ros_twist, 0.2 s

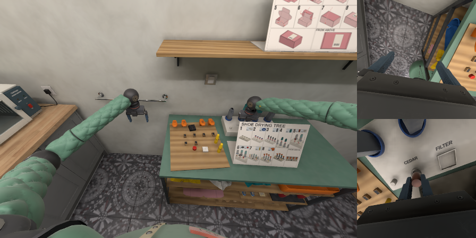R 835 -455 934, 0 0 -100, -17 -99 0, 23. L 760 329 1006, 0 0 -100, 6 -100 0, 110. Base. Camera 148 4 1636, 71 5 -70, 6 -100 0

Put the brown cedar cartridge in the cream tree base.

right_twist: {linear: {x: 0.001, y: 0.002, z: -0.014}, angular: {x: 0.00, y: 0.00, z: 0.00}}
right_gripper: {position: 0.018}
left_twist: {linear: {x: 0.000, y: 0.000, z: 0.000}, angular: {x: 0.00, y: 0.00, z: 0.00}}
left_gripper: {position: 0.110}
cmd_vel: {linear: {x: 0.000, y: 0.000}, angular: {z: 0.00}}
